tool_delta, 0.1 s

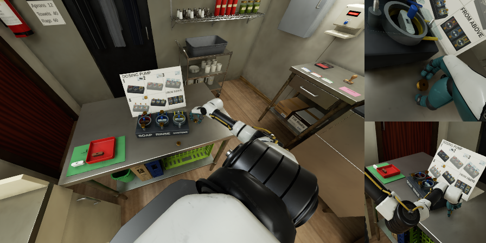R 95 667 570, 0 100 0, -76 0 65, 43, tips 15 18 124, 24 76 126, 6 76 125, -10 40 66, -21 39 59. Base. Head -40 50. Camera 682, 0 77 64, 100 0 0

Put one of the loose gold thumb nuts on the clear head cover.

R500500500500500500481t500512500i500487500m500488500r500500500l500500500 B500500500
